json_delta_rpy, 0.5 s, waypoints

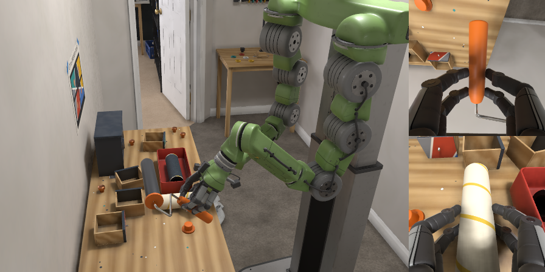R 447 -125 29, 74 -10 -67, -14 -99 0, 47, tips 18 -31 146, 18 31 146, -18 30 146, -18 -30 146. L 519 160 240, 62 -5 -79, 9 100 0, 21, tips 18 19 146, 18 -18 146, -18 -18 146, -18 18 146. Base. Camera 763 1011 938, -28 -83 -48, -95 31 1

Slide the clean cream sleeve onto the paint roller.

{"right": {"position": {"x": -0.1, "y": 0.3, "z": 23.9}, "rotation": {"roll": 0.0, "pitch": -0.4, "yaw": 0.6}, "grip": 0.23, "thumb": {"thumb_x": 0.2, "thumb_y": 17.4, "thumb_z": -4.6}, "index": {"index_x": 0.0, "index_y": -25.1, "index_z": -7.5}, "middle": {"middle_x": 0.0, "middle_y": -23.4, "middle_z": -7.3}, "ring": {"ring_x": 0.0, "ring_y": 23.5, "ring_z": -7.5}}, "left": {"position": {"x": 0.6, "y": 0.0, "z": 0.4}, "rotation": {"roll": -0.1, "pitch": 0.1, "yaw": 0.2}, "grip": 0.05, "thumb": {"thumb_x": 0.6, "thumb_y": -23.0, "thumb_z": -10.1}, "index": {"index_x": -1.0, "index_y": 33.0, "index_z": -16.0}, "middle": {"middle_x": -1.0, "middle_y": 36.0, "middle_z": -20.0}, "ring": {"ring_x": -1.0, "ring_y": -36.9, "ring_z": -21.9}}, "base": {"forward": -0.2, "left": 0.0, "turn_left": 0.0}}
